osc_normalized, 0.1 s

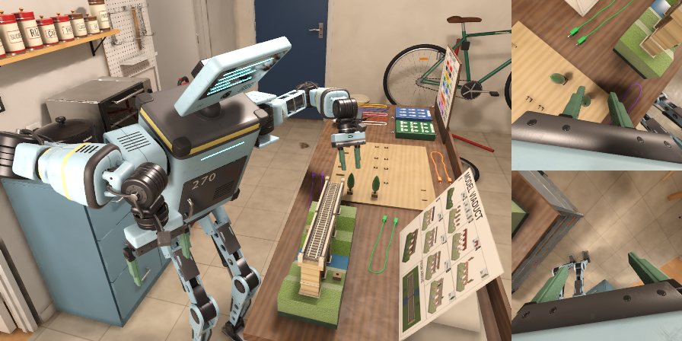R 411 -369 216, 0 0 -100, 0 -100 0, 110. L 363 410 140, 36 -23 -91, -53 -84 0, 43. Base. Camera 1030 -618 788, -66 57 -48, 67 74 -5

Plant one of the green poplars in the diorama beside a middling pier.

[0.000, 0.000, 0.000, 0.000, 0.000, 0.000, -1.00, -0.062, 0.063, -0.058, -0.015, -0.025, 0.012, 0.22, 0.000, 0.000, 0.000]
